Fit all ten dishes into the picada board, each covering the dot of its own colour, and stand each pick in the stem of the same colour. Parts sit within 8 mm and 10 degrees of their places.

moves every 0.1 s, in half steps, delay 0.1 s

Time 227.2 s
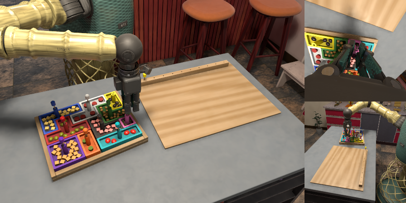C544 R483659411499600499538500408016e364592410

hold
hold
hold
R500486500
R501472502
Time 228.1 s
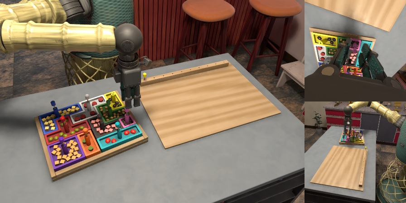C544 R483650412499600499538500408032e364589411

R520488589
R525496611
R527498623502500499500e546472497
R530498628e557470497
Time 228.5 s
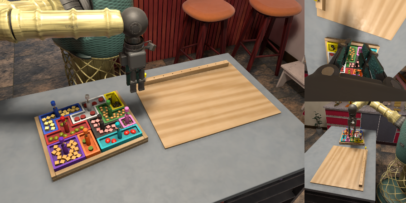C544 R487647430499600499538499408032e369583411

R529502631e566462499
R529502626502498499500e572456503
R526500614e571460504
R521502595e564470504
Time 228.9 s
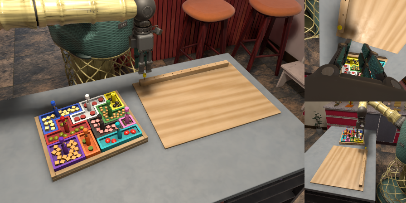C544 R492647457499600499539499408032e383575411

R515518569
R511538549
R507558529
R503568518e528524489
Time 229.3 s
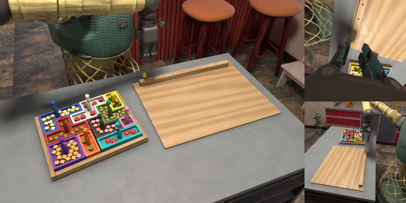C544 R496650473499600499539499408032e396570412

R501556508
R501536504502500499500
R501518502
R499508503
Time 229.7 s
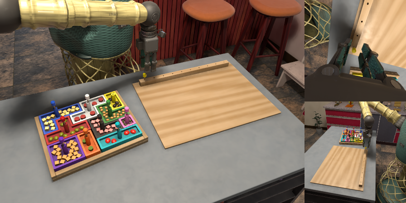C544 R496662475499600500539500408032e401574410

R500502500
hold
hold
hold
R500510500
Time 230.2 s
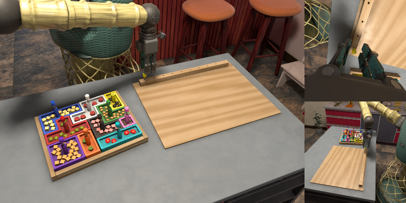C544 R496663475499600500539500408032e401575410

R500520500
R500528500
R500530500
R500522500e509514494
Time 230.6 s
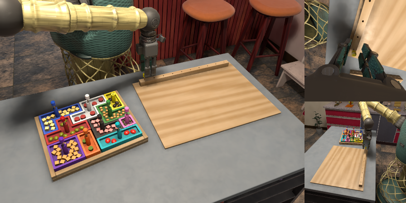C544 R496668475499600500539500408032e402576410

R501510502e505510496
hold
hold
hold
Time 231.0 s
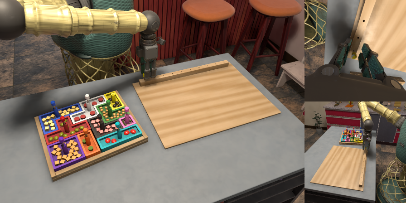C544 R496670475499600500539500408032e403578409

hold
R500500500500500500474
hold
hold
hold
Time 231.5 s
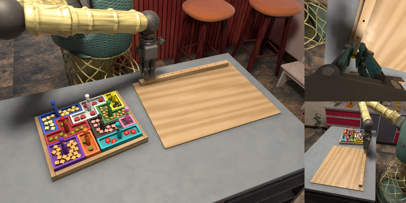C544 R496670475499600500539500408014e403578409

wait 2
R500488500
R500472500
R501450502
R500436500e486476512
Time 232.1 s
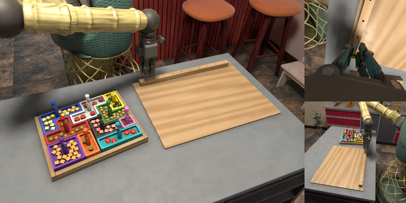C544 R496667475500600500539500408014e402576409

R497434497e478480511
R492442490501500502500e473486507
R484452481e461494505
R477462470e449502503
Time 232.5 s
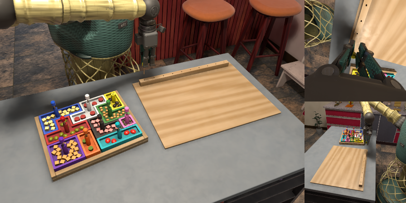C544 R495654474499600500539500408014e396572411

R466470458e436514502
R457476446e423522501
R446486435e412536501
R440492425e402546503
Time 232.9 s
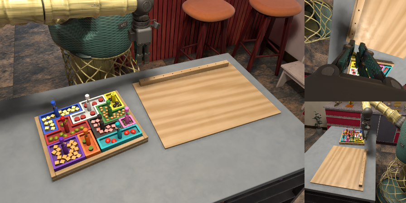C544 R488647465499600501539501408014e383574412

R432500417498502501500e395556507
R429506414e397562511
R435512425e413558513
R451516442e434546512
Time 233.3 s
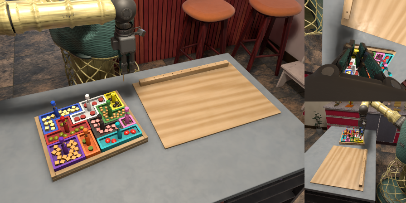C544 R475647448500600501538501408014e360586413

R471520464
R486520480
R494514491
R499506498
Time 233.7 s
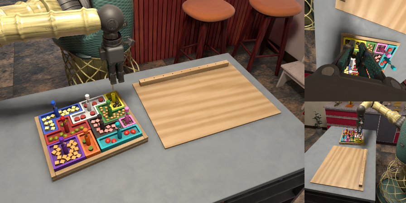C544 R467651439499600500538501408014e350594415

hold
hold
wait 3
R501500502
R501504502
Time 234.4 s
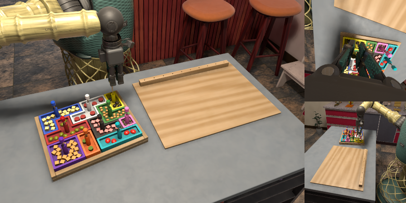C544 R467651439499600500538500408014e350594415

R501508502499500498500
R501508502
R501510502
R501510502
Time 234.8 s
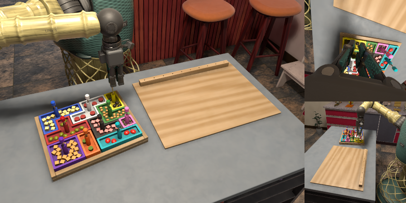C544 R467653439500600500538500408014e349595415

R501510502
R500510500
R500510500
R501510502
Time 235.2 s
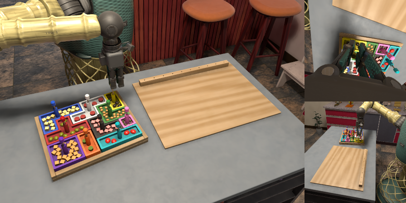C544 R467655439500600500538500408014e350596415

R501510502
R501508502
R501508502
R500510500
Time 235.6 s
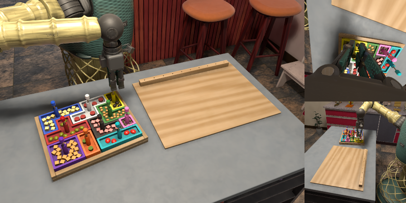C544 R467657439500600500538500408014e350596414

R500510500
R501506502
R501502502
hold
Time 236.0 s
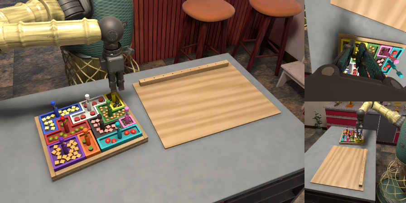C544 R467659439500600500538500408014e350597414

hold
R502500499500500500518
hold
R501500502
hold
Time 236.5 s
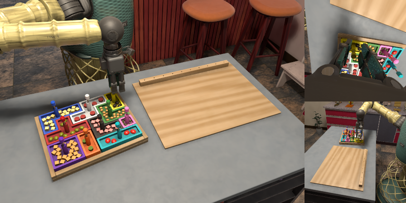C544 R467659439500600500538500408032e350597414

hold
hold
R501488502500500500538
R501472502
